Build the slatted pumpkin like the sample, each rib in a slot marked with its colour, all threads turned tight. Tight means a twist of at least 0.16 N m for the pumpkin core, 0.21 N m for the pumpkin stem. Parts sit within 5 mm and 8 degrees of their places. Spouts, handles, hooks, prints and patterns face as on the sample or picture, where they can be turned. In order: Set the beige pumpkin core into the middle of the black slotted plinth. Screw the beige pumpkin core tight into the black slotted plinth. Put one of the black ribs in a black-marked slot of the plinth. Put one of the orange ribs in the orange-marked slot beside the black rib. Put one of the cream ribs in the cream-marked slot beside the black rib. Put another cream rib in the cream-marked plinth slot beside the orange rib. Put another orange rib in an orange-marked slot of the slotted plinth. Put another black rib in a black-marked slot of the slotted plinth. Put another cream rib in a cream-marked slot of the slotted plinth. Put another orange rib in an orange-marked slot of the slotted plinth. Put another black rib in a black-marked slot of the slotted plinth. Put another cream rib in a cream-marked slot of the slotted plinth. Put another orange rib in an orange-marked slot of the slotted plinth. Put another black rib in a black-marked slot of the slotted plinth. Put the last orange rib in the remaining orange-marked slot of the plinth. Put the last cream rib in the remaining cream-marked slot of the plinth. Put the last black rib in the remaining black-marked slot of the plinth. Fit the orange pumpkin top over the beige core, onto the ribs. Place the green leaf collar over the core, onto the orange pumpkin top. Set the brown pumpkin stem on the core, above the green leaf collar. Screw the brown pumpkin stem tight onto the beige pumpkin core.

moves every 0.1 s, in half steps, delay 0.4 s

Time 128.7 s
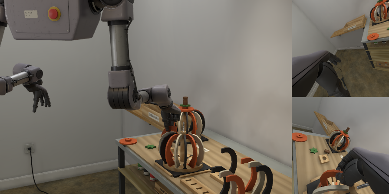C512 R525625661501600508547492588002t515538623i521554625m505554625r488542556l472540552e478566564 L368608694500600500471500404096t515512623i526395624m505394625r484394622l460398603e342562592

R500510500
R500510500
R500510500
R500510500
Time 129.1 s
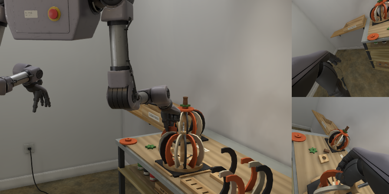C512 R525626661501600508548493587002t515538623i521554625m505554625r488542556l472540552e478566565 L368608694500600500471500404096t515512623i526395624m505394625r484394622l460398603e342562592

R500508500
R500508500t503519493i499489495m500492496r500501500
R500506500t500502500i500499500m500499500r500501500
Rt500499500i500501500m500501500r500499500
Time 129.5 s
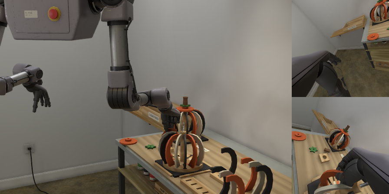C512 R525629662501600508548493587002t515538623i521554625m505554625r488542556l472540552e478566565 L368608694500600500471500404096t515512623i526395624m505394625r484394622l460398603e342562592

R502502502r500499500
Rt500500499i500501499m500501499
Rt500500499i500501500
Rt500497500i500504500m500504500
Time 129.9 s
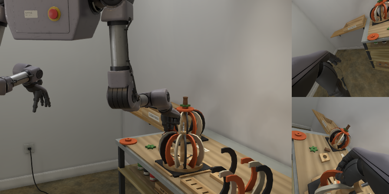C512 R525630662501600508548493587004t514536624i521555626m505555625r488543556l472540552e478566566 L368608694500600500471500404096t515512623i526395624m505394625r484394622l460398603e342562592

Rt500497500
hold
Rt501500500i500502500r500499505l500499504
R500490500m500501500r500499507
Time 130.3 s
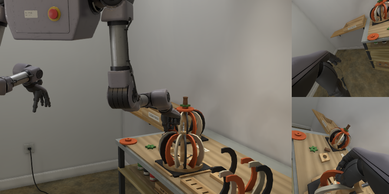C512 R525630662501600508548493587007t514535623i521557625m505557625r488542556l472540552e478566566 L368608694500600500471500404096t515512623i526395624m505394625r484394622l460398603e342562592

R500474500t500500501r500499508l500499505
R501462492500508500500t500498501i500503500m500503500l500499504
R500460476500520500500r500500503
R501464458498530500500t500498500i500502500r500500502l500499502
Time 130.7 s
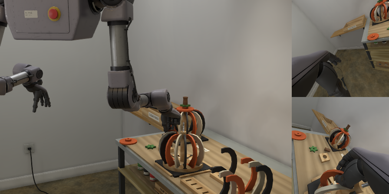C512 R525630662501600508548493587013t515533624i522561625m505560625r488541558l473539554e478566566 L368608694500600500471500404096t515512623i526395624m505394625r484394622l460398603e342562592

R507466440498534500500
R516470425498540500500l500500501
R526476406498550500500
R532482400498554500500
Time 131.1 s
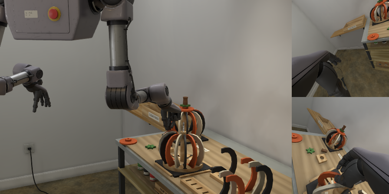C512 R525623659502600508556492583017t515531625i522563625m505563625r489540565l473538558e476566563 L368608694500600500471500404096t515512623i526395624m505394625r484394622l460398603e342562592

R539490395498558500500
R544496395498560500500
R546502395498560500500
R548506400498560502500
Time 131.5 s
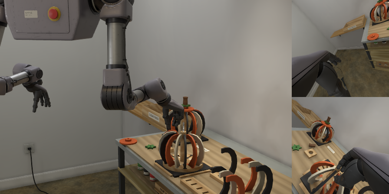C512 R529617642504600506579493562018t515530624i522563625m505563625r489540566l473538559e474564552 L368608694500600500471500404096t515512623i526395624m505394625r484394622l460398603e342562592

R550510400498560502500
R550512400498558502500
R550514398496558502500
R550514400496558502500
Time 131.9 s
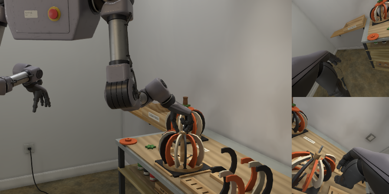C512 R538616621505600504597494525018t515530624i522563625m505563625r489540566l473538559e479559539 L368608694500600500471500404096t515512623i526395624m505394625r484394622l460398603e342562592

R552516400498560502500
R552516400498558502500
R550518400498558502500
R548518404500558502500
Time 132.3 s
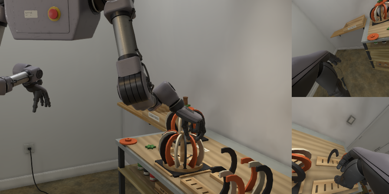C512 R548618601505600501599496484018t515530624i522563625m505563625r489540566l473538559e490553531 L368608694500600500471500404096t515512623i526395624m505394625r484394622l460398603e342562592

R545518409500558502500
R543516415500554502500
R534516430500548502500
R524520446500542502500
